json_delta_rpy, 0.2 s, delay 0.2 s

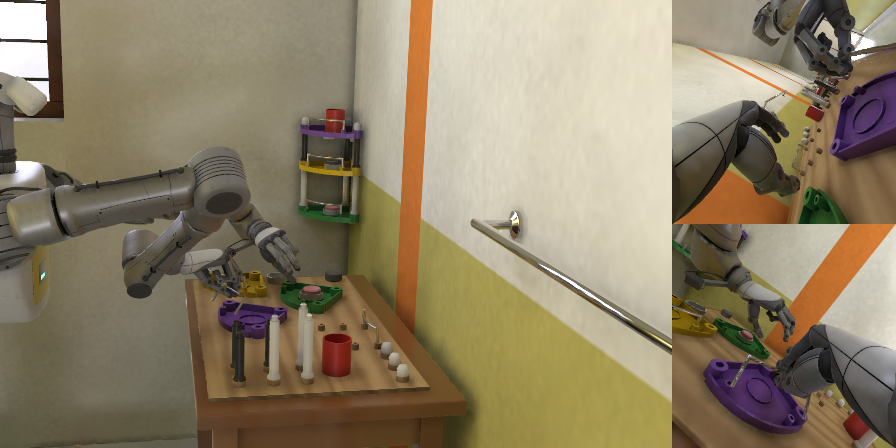R 517 72 89, 53 13 -84, 82 20 54, 0, tips 18 47 133, 26 56 136, 7 54 134, -11 47 60. L 667 149 105, 51 -55 -66, 8 79 -60, 64, tips 12 -11 134, 26 -91 136, 7 -90 136, -11 -43 72. Base. Camera 364 -1765 663, 20 95 -22, 98 -20 3

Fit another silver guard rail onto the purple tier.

{"right": {"position": {"x": 6.7, "y": 2.0, "z": -4.6}, "rotation": {"roll": 0.0, "pitch": 0.3, "yaw": -1.2}}}
